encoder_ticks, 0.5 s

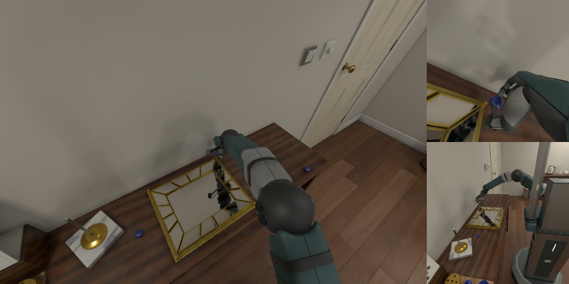R joints -69 56 62 24 0, 310 703 853, 0 0 -100, 35 94 0, 14, tips 17 26 107, 17 66 108, 6 45 63. Torso joints 561. Base. Head 57 46. Camera -16 242 1514, 38 59 -72, 84 -54 0
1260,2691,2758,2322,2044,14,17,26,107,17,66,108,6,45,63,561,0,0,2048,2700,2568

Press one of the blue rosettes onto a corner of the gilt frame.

1251,2695,2758,2320,2049,0,17,33,104,19,57,105,6,45,63,561,0,0,2048,2699,2568
